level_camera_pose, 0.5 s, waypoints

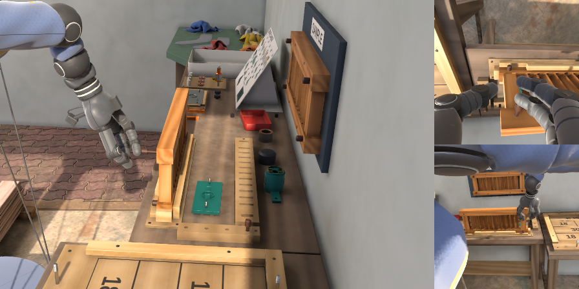R -195 539 1114, 43 90 9, 3 -11 99, 27, tips 0 -25 177, 15 24 178, -15 24 178. Base. Camera 698, 2 41 91, 100 -4 0
R451635528543590509503489599027t500500500i500500500m500500500 B500500500

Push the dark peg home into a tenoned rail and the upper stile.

R458634528543590508503490599028m500501499
